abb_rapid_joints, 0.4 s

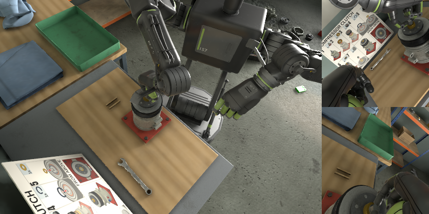R joints 133 10 -132 76 134 -113 169, 448 -162 198, 0 0 -100, -59 -80 0, 1, tips 18 36 106, 18 59 108, 7 44 63, -10 43 56, -22 41 51. L joints 121 46 -88 112 101 -71 31, 424 95 245, 0 -1 -100, -77 64 -1, 21, tips 16 -22 106, 17 -72 108, 6 -44 74, -10 -40 66, -21 -39 59. Torso joints 281. Camera 811 -13 799, -49 -13 -86, -37 93 7
T_ROB_R: MoveAbsJ [133.2,10.1,-131.9,76.2,133.8,-113.2,169.2], vmax, fine, tool0;
T_ROB_R: g_MoveTo 1.1;
T_ROB_R: Set_thumb [17.6,35.7,106.2];
T_ROB_R: Set_index [18.1,59.4,108.2];
T_ROB_R: Set_middle [6.7,44.4,62.6];
T_ROB_R: Set_ring [-9.8,42.6,55.9];
T_ROB_R: Set_little [-21.7,41.5,51.2];
T_ROB_L: MoveAbsJ [121.2,46.2,-88.1,112.2,101.4,-70.9,31.1], vmax, fine, tool0;
T_ROB_L: g_MoveTo 21.0;
T_ROB_L: Set_thumb [16.4,-22.0,106.3];
T_ROB_L: Set_index [16.7,-72.1,107.7];
T_ROB_L: Set_middle [6.3,-43.9,73.9];
T_ROB_L: Set_ring [-10.1,-40.2,65.8];
T_ROB_L: Set_little [-21.1,-39.3,59.3];
Set_torso [281.4];

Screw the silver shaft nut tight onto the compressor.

T_ROB_R: MoveAbsJ [138.5,18.1,-124.5,97.4,111.6,-101.5,138.6], vmax, fine, tool0;
T_ROB_R: g_MoveTo 8.9;
T_ROB_R: Set_thumb [17.6,30.5,106.3];
T_ROB_R: Set_index [19.0,64.6,107.4];
T_ROB_R: Set_middle [6.8,44.4,62.5];
T_ROB_R: Set_ring [-9.9,41.1,56.2];
T_ROB_R: Set_little [-20.9,40.6,52.0];
T_ROB_L: MoveAbsJ [121.2,46.3,-88.1,112.4,101.3,-70.9,31.2], vmax, fine, tool0;
T_ROB_L: g_MoveTo 21.6;
T_ROB_L: Set_thumb [16.4,-21.3,106.1];
T_ROB_L: Set_index [16.9,-72.6,107.7];
T_ROB_L: Set_middle [6.3,-43.6,73.2];
T_ROB_L: Set_ring [-10.1,-40.2,65.9];
T_ROB_L: Set_little [-21.5,-39.3,58.8];
